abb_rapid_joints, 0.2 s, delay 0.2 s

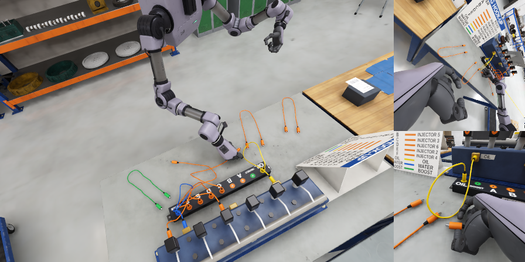R joints 4 18 87 25 -48 39, 536 -353 1, 21 49 -85, 86 -51 -8, 12, tips 16 27 109, 23 66 110, 5 43 74, -11 40 67, -27 37 59. L joints 20 31 107 92 -100 68, 455 200 272, -49 -85 -18, -67 24 70, 12, tips 15 -28 109, 23 -65 110, 5 -44 74, -11 -40 66, -27 -38 59. Torso joints 500. Base. Camera 727 -845 893, -41 46 -79, 84 52 -13
T_ROB_R: MoveAbsJ [3.7,18.0,87.4,25.0,-48.4,39.4], vmax, fine, tool0;
T_ROB_R: g_MoveTo 12.4;
T_ROB_R: Set_thumb [15.5,27.0,108.6];
T_ROB_R: Set_index [22.6,65.5,109.8];
T_ROB_R: Set_middle [5.0,43.2,74.1];
T_ROB_R: Set_ring [-11.3,40.1,66.5];
T_ROB_R: Set_little [-27.0,37.4,59.1];
T_ROB_L: MoveAbsJ [20.1,31.4,107.4,91.6,-100.4,68.4], vmax, fine, tool0;
T_ROB_L: g_MoveTo 11.6;
T_ROB_L: Set_thumb [15.5,-27.8,108.5];
T_ROB_L: Set_index [22.5,-65.1,109.9];
T_ROB_L: Set_middle [5.0,-43.6,74.0];
T_ROB_L: Set_ring [-11.3,-40.1,65.8];
T_ROB_L: Set_little [-27.0,-37.6,59.3];
Set_torso [500.1];
Set_base [0.0,0.0,0.0];

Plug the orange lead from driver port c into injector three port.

T_ROB_R: MoveAbsJ [3.7,17.7,86.7,24.8,-47.7,39.2], vmax, fine, tool0;
T_ROB_R: g_MoveTo 12.7;
T_ROB_R: Set_thumb [15.7,26.4,108.6];
T_ROB_R: Set_index [22.8,66.0,109.8];
T_ROB_R: Set_middle [5.0,43.2,73.6];
T_ROB_R: Set_ring [-11.3,40.1,66.4];
T_ROB_R: Set_little [-27.1,37.3,59.6];
T_ROB_L: g_MoveTo 12.1;
T_ROB_L: Set_index [22.5,-64.5,110.4];
T_ROB_L: Set_middle [5.0,-44.4,73.2];
T_ROB_L: Set_ring [-11.5,-40.4,65.6];
T_ROB_L: Set_little [-27.4,-37.8,58.9];
